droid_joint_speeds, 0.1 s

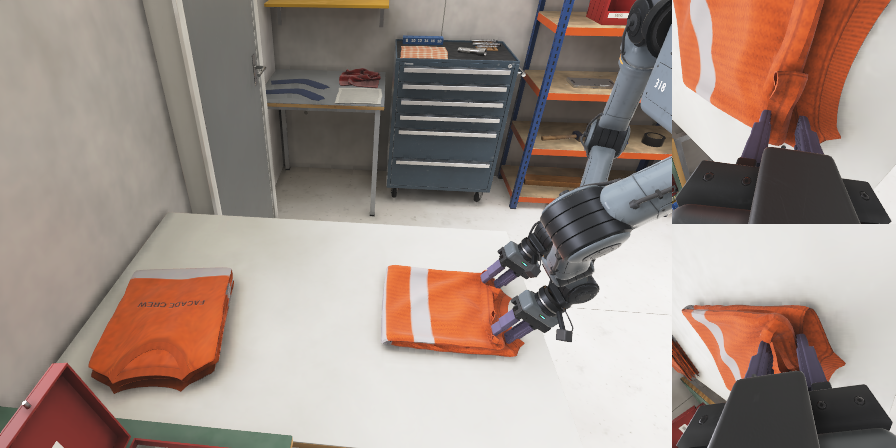R joints -9 22 -64 93 45 -45 118, 297 -95 38, 57 -1 -82, -82 1 -57, 32. L joints 60 7 -144 95 -26 -68 78, 303 87 37, 56 0 -83, -83 1 -56, 32. Torso joints 617. Base. Camera 637 830 869, 8 -81 -58, -100 -9 0

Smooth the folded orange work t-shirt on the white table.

[-0.05, 0.05, -0.04, 0.20, 0.17, -0.07, -0.16, 0.66, 0.04, 0.14, 0.12, 0.26, -0.13, -0.17, 0.00, 0.66, 0.001, 0.000, 0.000, 0.00]
